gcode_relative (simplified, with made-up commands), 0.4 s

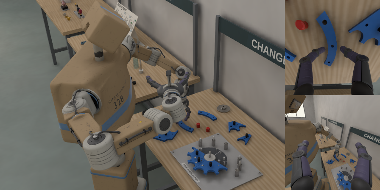R 321 -85 638, -29 95 -7, 96 29 2, 126, tips 0 -74 146, 0 74 147. L 268 432 36, -1 0 -100, -76 -65 1, 40, tips 0 29 146, 0 -28 147. Base. Camera 601 -1279 1365, -26 80 -55, 96 26 -7

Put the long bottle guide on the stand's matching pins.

T2 G91 G1 X0.3 Y0.0 Z-18.2 A0.0 B0.0 C0.0 S34.1
T2 M100 (thumb) 0.0 0.3 1.0
T2 M100 (index) 0.0 -2.3 1.1
